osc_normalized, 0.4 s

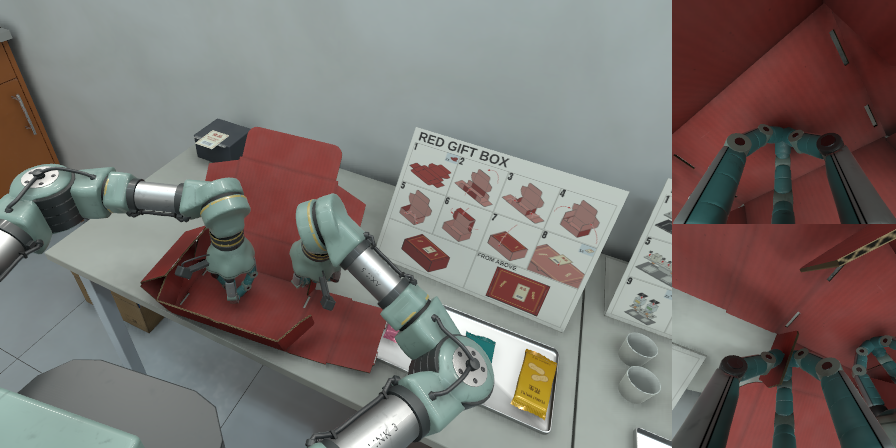R 541 -160 71, 33 17 -93, -5 98 16, 0, tips 0 -9 146, 5 3 145, -5 3 146. L 493 -13 15, 0 0 -100, 15 99 0, 0, tips 0 4 144, 5 -4 145, -4 -4 144. Base. Camera -19 -334 746, 72 17 -67, 28 -96 6

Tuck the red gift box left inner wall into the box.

[-0.131, 0.009, -0.105, 0.000, -0.235, -0.008, 0.41, 0.000, 0.000, 0.000, 0.000, 0.000, 0.000, 0.000, 0.000, 0.000, 0.000, 0.000, 0.000, 0.000, 0.000, 0.000, 0.40, 0.000, 0.000, 0.000, 0.000, 0.000, 0.000, 0.000, 0.000, 0.000, 0.000, 0.000, 0.000]
